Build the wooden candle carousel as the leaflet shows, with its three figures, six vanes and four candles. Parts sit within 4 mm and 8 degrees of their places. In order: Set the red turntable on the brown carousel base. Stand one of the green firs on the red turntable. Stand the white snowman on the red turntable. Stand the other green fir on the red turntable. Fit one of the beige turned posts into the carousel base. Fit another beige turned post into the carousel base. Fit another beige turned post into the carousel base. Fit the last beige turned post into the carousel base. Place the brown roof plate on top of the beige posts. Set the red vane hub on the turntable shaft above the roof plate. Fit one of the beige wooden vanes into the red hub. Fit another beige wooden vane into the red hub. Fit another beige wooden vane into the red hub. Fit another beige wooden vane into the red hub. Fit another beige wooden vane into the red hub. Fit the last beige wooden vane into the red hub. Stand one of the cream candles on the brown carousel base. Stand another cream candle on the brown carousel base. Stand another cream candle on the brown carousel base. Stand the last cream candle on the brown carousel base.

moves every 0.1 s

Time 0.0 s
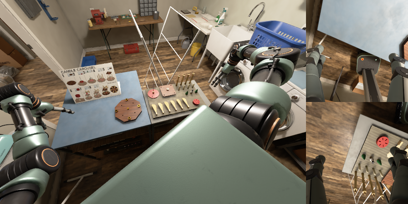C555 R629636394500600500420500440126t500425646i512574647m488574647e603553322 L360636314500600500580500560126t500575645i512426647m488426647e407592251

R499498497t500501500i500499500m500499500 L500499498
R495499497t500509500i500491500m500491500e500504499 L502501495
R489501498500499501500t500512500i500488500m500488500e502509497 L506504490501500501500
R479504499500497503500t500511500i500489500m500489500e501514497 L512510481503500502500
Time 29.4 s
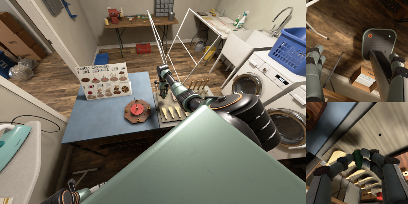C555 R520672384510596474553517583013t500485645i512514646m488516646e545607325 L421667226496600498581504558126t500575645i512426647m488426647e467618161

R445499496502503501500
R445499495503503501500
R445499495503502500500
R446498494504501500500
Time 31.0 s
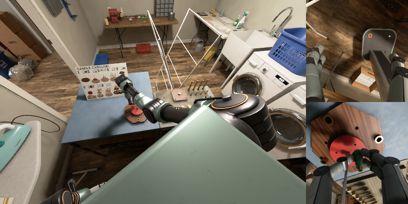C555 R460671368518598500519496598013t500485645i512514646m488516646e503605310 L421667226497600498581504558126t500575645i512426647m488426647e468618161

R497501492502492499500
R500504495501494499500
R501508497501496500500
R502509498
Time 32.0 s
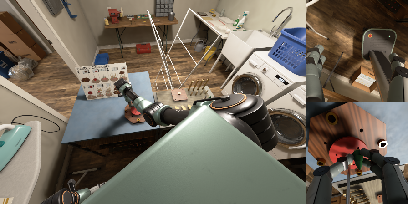C555 R460675367519598504511494599013t500485645i512514646m488516646e502608306 L421667226496600498581504558126t500575645i512426647m488426647e467618161

hold
R502500499
hold
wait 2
R500499500500500501500
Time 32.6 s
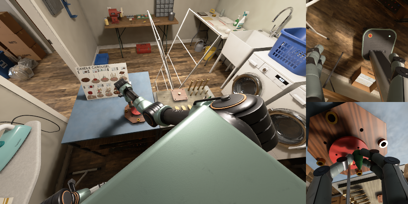C555 R460675367519598504511494599013t500485645i512514646m488516646e503608306 L421667226496600498581504558126t500575645i512426647m488426647e467618161

R500500501500500502500
R501500502500500502500
R501501501500500502500
hold
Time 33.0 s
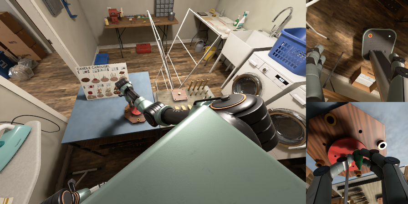C555 R460676367516599504511494599013t500485645i512514646m488516646e503608306 L421667226496600498581504558126t500575645i512426647m488426647e467618161

R501501499
hold
hold
hold
R500500500
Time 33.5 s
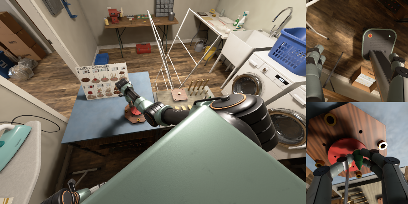C555 R460676367516599504511494599013t500485645i512514646m488516646e504608306 L421667226496600498581504558126t500575645i512426647m488426647e467618161

R500501500
hold
R501500500
R501501500
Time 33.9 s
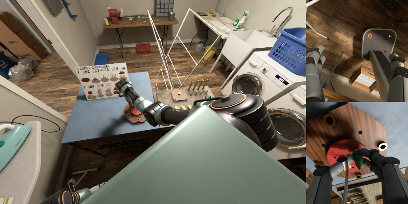C555 R460677368516599504511494599013t500485645i512514646m488516646e503608307 L421667226496600498581504558126t500575645i512426647m488426647e467618161

R501501499
R501501499
R501502499
hold
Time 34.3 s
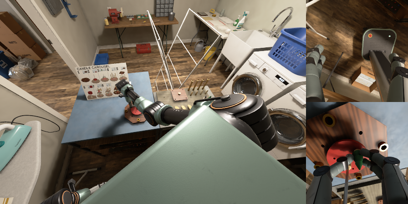C555 R460678368516599504511494599013t500485645i512514646m488516646e503608307 L421667226496600498581504558126t500575645i512426647m488426647e467618161

hold
hold
R501501499
R501503499
R501502500
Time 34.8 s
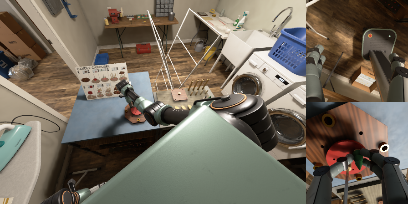C555 R460679368516599504511494599013t500485645i512514646m488516646e503608307 L421667226496600498581504558126t500575645i512426647m488426647e467618161

R500500500
hold
hold
R501499499t500503499m500496499
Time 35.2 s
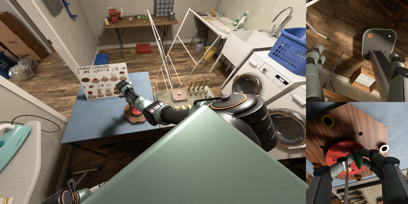C555 R460679368516599504511494599013t500485645i512514646m488516646e503607307 L421667226496600498581504558126t500575645i512426647m488426647e467618161

Rt500501500i500499500m500499500
Rt500499500i500501500m500501500
Rt500498500i500503500m500502500
Rt500497500i500504500m500503500
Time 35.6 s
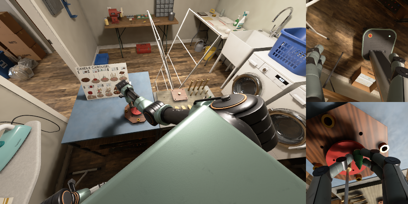C555 R460679368516599504511494599016t500483646i512515646m488517647e503607307 L421667226496600498581504558126t500575645i512426647m488426647e467618161

Rt500496500i500505500m500504500
Rt500495500i500506500m500504500
Rt500496500
Rt500497500
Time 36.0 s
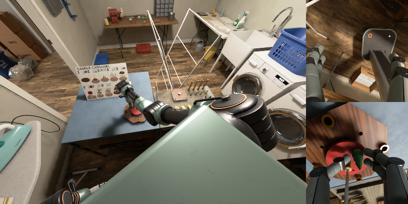C555 R460680368516599504511494599027t500478646i512522647m488521647e503607307 L421667226496600498581504558126t500575645i512426647m488426647e467618161

hold
hold
R501496499
R500493499
R499488499
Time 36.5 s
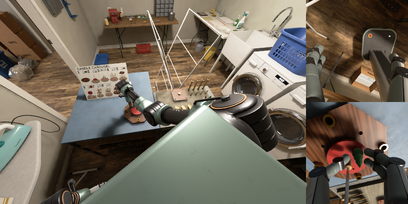C555 R460678368516599504511494599028t500477646i512522647m488522647e503608307 L421667226496600498581504558126t500575645i512426647m488426647e467618161

R498483499
R497478499
R497477500
R498480505498502502500
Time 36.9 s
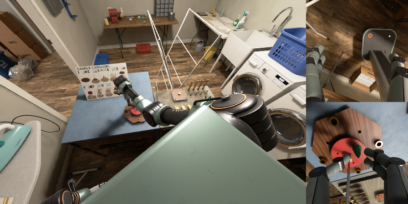C555 R458669368515599504512495599028t500477646i512522647m488522647e502608306 L421667226497600498581504558126t500575645i512426647m488426647e467618162

R500484511496504504500
R503489518495505506500
R507491523494505507500
R512494526495502508500
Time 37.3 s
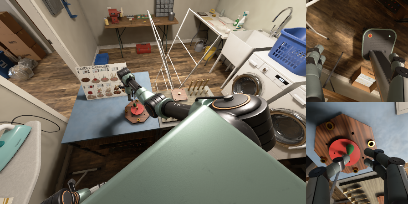C555 R459665376506600495519504598028t500477646i512522647m488522647e504603315 L421667226497600498581504558126t500575645i512426647m488426647e467618161

R517496525497497509500t500497500i500503500m500503500
R522499521498492509500
R524500516500487508500t500498500i500502500
R528502510502482507500
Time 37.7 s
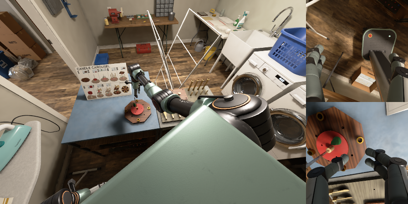C555 R468665385495600493503507600033t500475646i512524647m488524647e513602321 L421667226496600498581504558126t500575645i512426647m488426647e467618161

R531503506503479507500
R535503504505475507500
R538504502507472506500
R540504500508471506500
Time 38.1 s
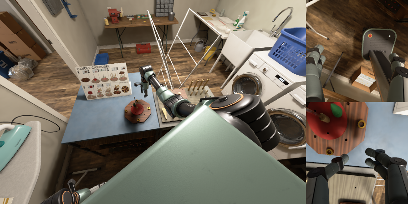C555 R483667386487599498465497594033t500475646i512524647m488524647e529611319 L421667226496600498581504558126t500575645i512426647m488426647e467618161

R541504500509470506500
R542504500511469506500
R541503499512469505500
R542503498513469504500
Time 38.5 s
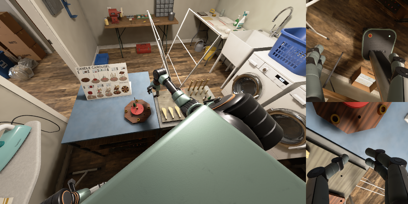C555 R501668387478597507427479565033t500475646i512524647m488524647e551615314 L421667226496600498581504558126t500575645i512426647m488426647e467618161

R542503498513470503500
R541503498513471502500
R541502497513471502500
R538502497512473501500
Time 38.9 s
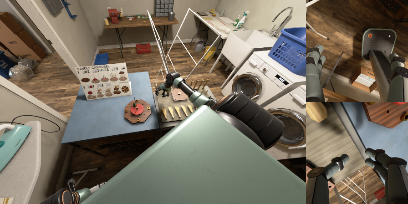C555 R519670386470594515408468523033t500475646i512524647m488524647e574611310 L421667226496600498581504558126t500575645i512426647m488426647e467618161

R535502498512476500500
R529501498511480499500
R525500497509483499500
R520500498507486499500
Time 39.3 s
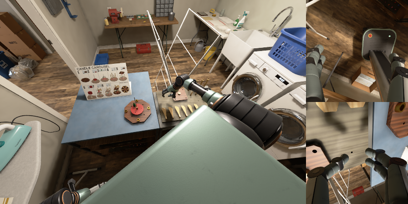C555 R531671385467592520406468491033t500475646i512524647m488524647e590602308 L421667226496600498581504558126t500575645i512426647m488426647e467618162

R516500498505489499500
R511500498503493499500
R506500499502496499500
R503500499
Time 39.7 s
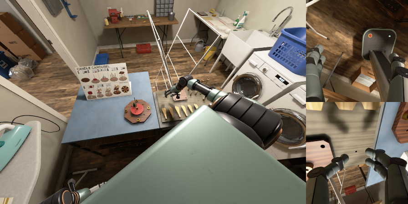C555 R535671385466592520407470481033t500475646i512524647m488524647e594598307 L421667226496600498581504558126t500575645i512426647m488426647e467618162

R501499499501500500500
R500498499
hold
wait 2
R499499499
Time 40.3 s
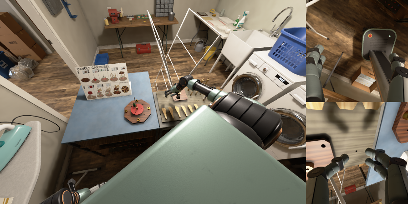C555 R535671385466592521407470481033t500475646i512524647m488524647e595598307 L421667226496600498581504558126t500575645i512426647m488426647e467618162

R498499499
hold
hold
hold
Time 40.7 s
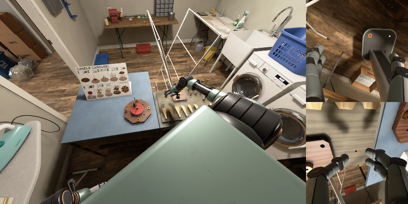C555 R535671385466592521407470481033t500475646i512524647m488524647e595598307 L421667226496600498581504558126t500575645i512426647m488426647e467618162

B498497500
B490490500
B479480501
B469471501
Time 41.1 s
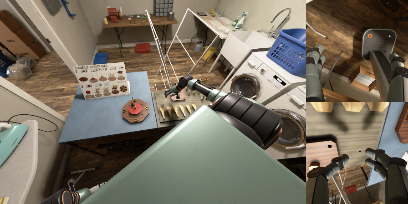C555 R536671385466592521406470481033t500475646i512524647m488524647e596598307 L423668226497600498581504558126t500575645i512426647m488426647e467618161

B462464501
B459460501
B459459502
B461463502
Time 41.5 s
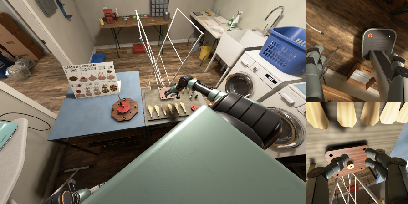C555 R534671385465591521407469481033t500475646i512524647m488524647e590598308 L420667226496600498581504558126t500575645i512426647m488426647e462618162

B467468501
B475476500
B486486500
hold
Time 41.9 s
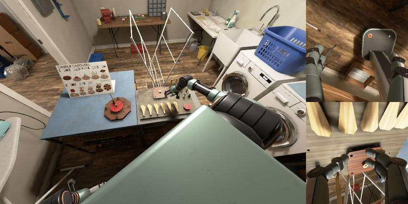C555 R533671385465591521407469481033t500475646i512524647m488524647e592598308 L420667226496600498581505558126t500575645i512426647m488426647e463618162

hold
hold
hold
hold
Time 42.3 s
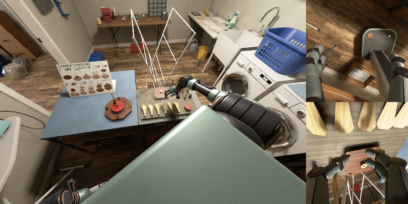C555 R535671385466592521407470481033t500475646i512524647m488524647e596598307 L422667226497600498581504558126t500575645i512426647m488426647e468618161

hold
hold
hold
hold
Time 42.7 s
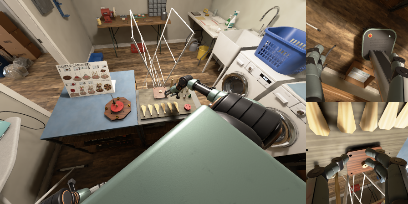C555 R535671385466592521407470481033t500475646i512524647m488524647e594598307 L421667226496600498581504558126t500575645i512426647m488426647e467618162

R502499500501498499500
R508499501501495498500
R516498502502490497500
R522498504503486497500
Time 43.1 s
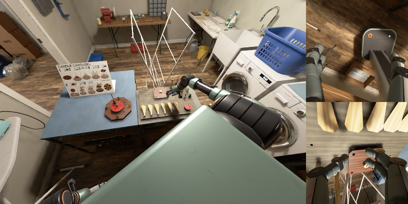C555 R540671386467592519408473470033t500475646i512524647m488524647e596596308 L421667226496600498581504558126t500575645i512426647m488426647e467618162

R526498504503483496500
R527498504504482495500
R527497505504482495500
R528497505504482496500
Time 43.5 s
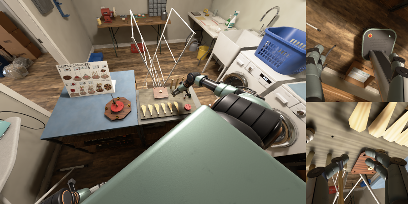C555 R552671389468593515419481445033t500475646i512524647m488524647e599590310 L421667226496600498581504558126t500575645i512426647m488426647e467618162

R528498505504482496500
R529498505505482496500
R530498505505482497500
R530498504505482497500
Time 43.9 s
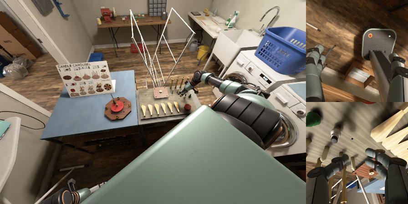C555 R565670391469594513435489424033t500475646i512524647m488524647e601585312 L421667226496600498581504558126t500575645i512426647m488426647e467618162

R531499503506482497500
R532501503506482497500
R526504502505484498500
R519505502505487498500
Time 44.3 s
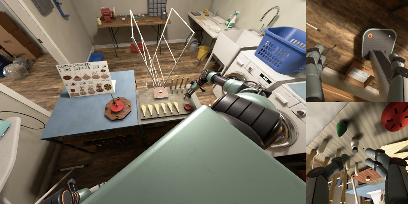C555 R577672393469594513456498410033t500475646i512524647m488524647e601583313 L421667226496600498581504558126t500575645i512426647m488426647e466618162

R509509502504492499500
R501511501
R497507500
R498502499
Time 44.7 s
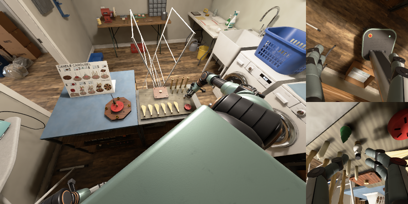C555 R578676393468594514461500408033t500475646i512524647m488524647e598588313 L421667226496600498581504558126t500575645i512426647m488426647e466618161

hold
hold
hold
R499503499500499500500
R498509499
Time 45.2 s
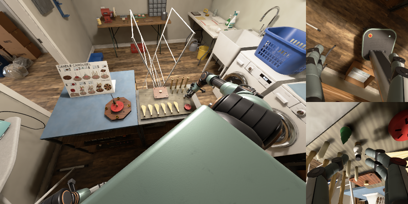C555 R578677393468594513461500408033t500475646i512524647m488524647e598589313 L421667226496600498581504558126t500575645i512426647m488426647e466618162

R495516499500499500500
R494519500
R494516501
R496511500
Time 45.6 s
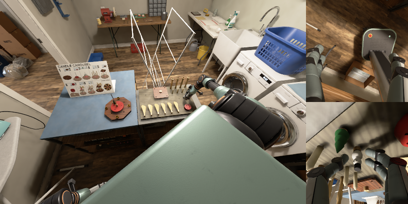C555 R576685394468594513462500408033t500475646i512524647m488524647e591595314 L421667226496600498581504558126t500575645i512426647m488426647e467618161

R498505499
R499501499
hold
Rt500505500i500496500m500495500
Ri500495500
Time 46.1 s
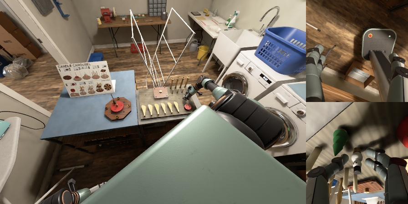C555 R575686394468594513462500408031t500475646i512524647m488524647e590597314 L421667226496600498581504558126t500575645i512426647m488426647e466618162

Rt500505500i500495500m500495500
Rt500505500i500495500m500495500
Rt500505500i500495500m500495500
Rt500505500i500495500m500495500
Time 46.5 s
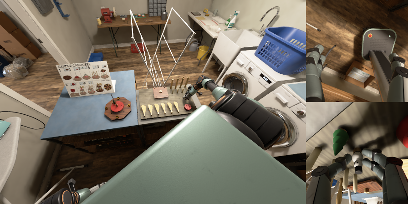C555 R575686394468594513462500408018t500482646i512518647m488517647e590596314 L421667226496600498581504558126t500575645i512426647m488426647e467618161

Rt500505500i500495500m500495500
Rt500500499i500495500m500499500
Rt500504498i500498499m500497499
Rt500507497i500497498m500495498
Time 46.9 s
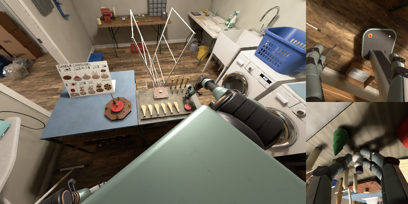C555 R575686394468594513462500408015t500483646i512515647m488516647e590596314 L421667226496600498581504558126t500575645i512426647m488426647e467618162

hold
R499496499t500505499i500498499m500496499
R499494499m500496498
R500491499i500497499
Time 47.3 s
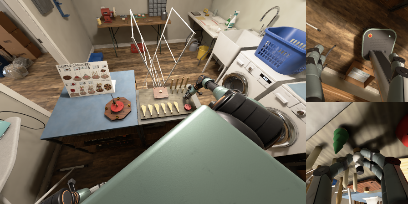C555 R575685394468594513462500408014t500484646i512515646m488515647e591596314 L421667226496600498581504558126t500575645i512426647m488426647e467618161

R500489499t500505498
R500490499
R500493499
R499496499
